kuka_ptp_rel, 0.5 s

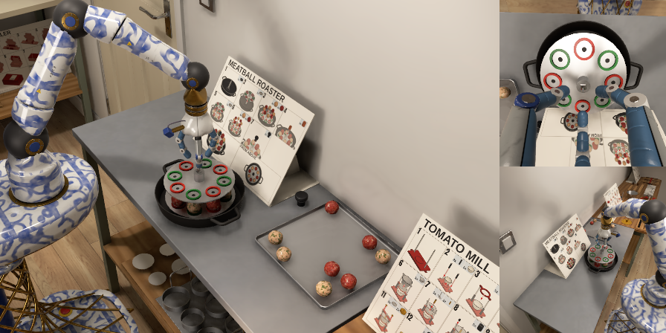R joints -3 26 -37 104 18 57 -103, 455 -196 162, -2 0 -100, 48 88 -1, 46, tips 0 -31 147, 27 15 146, -27 15 146. Torso joints 514. Base. Camera -270 -1450 1235, 46 64 -61, 81 -58 0

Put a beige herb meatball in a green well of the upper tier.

PTP_REL {A1 -0.24, A2 -0.12, A3 -0.05, A4 0.13, A5 -0.12, A6 -0.07, A7 0.23}
GRIP(45.6)
SET_base({forward 0.0, left -57.8, turn_left -0.02})
